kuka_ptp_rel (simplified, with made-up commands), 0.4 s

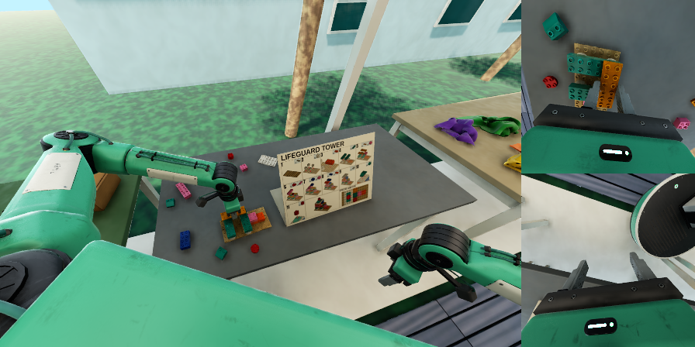R joints 51 75 -78 135 64 -80 4, 361 -326 79, 0 -1 -100, -84 54 -1, 80. L joints 77 52 -104 125 69 -76 22, 430 211 69, 0 0 -100, 82 58 1, 31. Torso joints 620. Base. Head 15 48. Camera 130 20 669, 65 17 -74, 26 -97 0

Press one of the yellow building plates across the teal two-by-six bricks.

R: PTP_REL {A1 0.06, A2 0.03, A3 0.04, A4 0.04, A5 0.09, A6 -0.06, A7 -0.01}
L: PTP_REL {A1 0.72, A2 -0.50, A3 -1.19, A4 -0.43, A5 0.05, A6 0.79, A7 0.25}
L: GRIP(0.3)
